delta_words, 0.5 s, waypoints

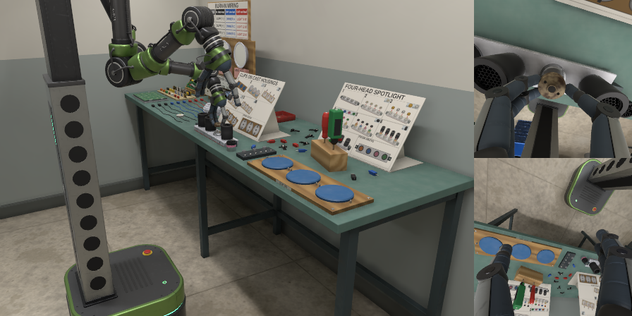R -63 252 1257, -3 99 14, -82 -10 57, 126, tips 0 -75 146, 12 74 147, -12 74 147. L -94 502 1873, -2 100 4, 62 4 -78, 35, tips 0 26 145, 12 -27 146, -12 -26 146. Base. Camera 1380, -1 34 94, 100 2 0

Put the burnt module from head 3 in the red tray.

R right 0t500500500i500500500m500500500 L up 16 near 2 tipaway 17 cw 49 tipleft 4 close 15t500491498i500508498m500506498 B500500500
